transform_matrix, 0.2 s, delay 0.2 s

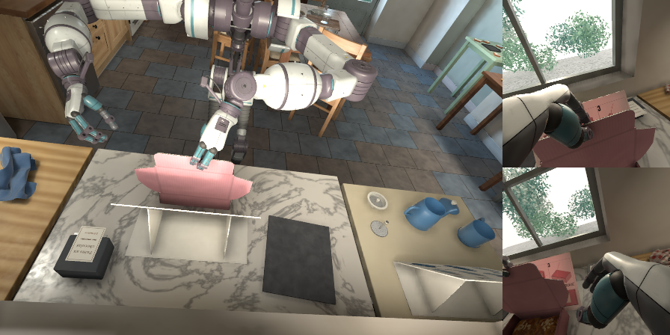R 675 -414 272, 18 72 -67, 97 -25 0, 40, tips 21 27 153, 30 88 155, 6 88 154. L 800 -97 319, 8 -38 -92, -100 0 -9, 0, tips 22 -49 153, 30 -67 154, 7 -66 154. Base. Camera 1331 -30 917, -65 13 -75, 0 99 17
right matrix: 0.167 0.969 0.180 0.675 0.654 -0.246 0.716 -0.414 0.738 -0.002 -0.675 0.272; gripper: 0.040; thumb: 0.021 0.027 0.153; index: 0.030 0.088 0.155; middle: 0.006 0.088 0.154
left matrix: -0.037 -0.996 0.084 0.800 -0.926 0.003 -0.377 -0.097 0.375 -0.092 -0.922 0.319; gripper: 0.000; thumb: 0.022 -0.049 0.153; index: 0.030 -0.067 0.154; middle: 0.007 -0.066 0.154
base: 0.000 0.000 0.000

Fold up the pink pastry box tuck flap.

right thumb: 0.022 0.027 0.153; middle: 0.005 0.089 0.154
left matrix: -0.122 -0.947 0.297 0.806 -0.928 0.002 -0.373 -0.096 0.352 -0.321 -0.879 0.312; thumb: 0.025 -0.073 0.143; index: 0.029 -0.052 0.148; middle: 0.007 -0.058 0.150
